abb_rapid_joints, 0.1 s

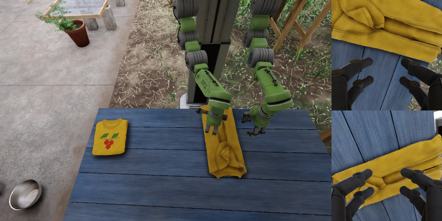R joints -13 28 48 32 63 -146 -91, 598 -57 977, -9 6 -99, -96 27 10, 47, tips 18 -32 146, 18 32 147, -18 31 147, -18 -32 147. L joints -6 23 56 28 62 -146 81, 598 131 978, -9 -5 -99, -96 -27 10, 47, tips 19 32 147, 18 -32 147, -18 -32 146, -18 32 147. Torso joints 741. Base. Camera 1014 -229 1750, -55 -8 -83, -5 100 -6
T_ROB_R: MoveAbsJ [-13.3,27.7,47.6,32.5,63.3,-146.2,-90.6], vmax, fine, tool0;
T_ROB_R: g_MoveTo 47.5;
T_ROB_R: Set_thumb [18.4,-31.7,146.4];
T_ROB_R: Set_index [18.4,31.8,146.8];
T_ROB_R: Set_middle [-18.4,31.4,147.0];
T_ROB_R: Set_ring [-18.4,-31.6,146.6];
T_ROB_L: MoveAbsJ [-5.7,22.9,55.8,28.4,62.3,-145.9,81.3], vmax, fine, tool0;
T_ROB_L: g_MoveTo 47.1;
T_ROB_L: Set_thumb [18.8,31.5,146.7];
T_ROB_L: Set_index [18.4,-31.6,146.6];
T_ROB_L: Set_middle [-18.4,-31.7,146.3];
T_ROB_L: Set_ring [-18.4,31.9,146.5];
Set_torso [741.2];
Set_base [0.0,0.0,0.0];

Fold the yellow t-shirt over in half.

T_ROB_R: MoveAbsJ [-13.8,32.1,42.3,34.9,60.0,-145.0,-98.9], vmax, fine, tool0;
T_ROB_R: g_MoveTo 47.4;
T_ROB_R: Set_thumb [18.4,-31.8,146.4];
T_ROB_R: Set_index [18.4,31.9,146.7];
T_ROB_R: Set_middle [-18.4,31.5,146.9];
T_ROB_R: Set_ring [-18.4,-31.7,146.6];
T_ROB_L: MoveAbsJ [-6.1,27.5,50.4,30.6,59.5,-144.5,73.1], vmax, fine, tool0;
T_ROB_L: g_MoveTo 47.0;
T_ROB_L: Set_thumb [18.8,31.6,146.7];
T_ROB_L: Set_index [18.4,-31.7,146.5];
T_ROB_L: Set_middle [-18.4,-31.7,146.2];
T_ROB_L: Set_ring [-18.4,32.0,146.5];
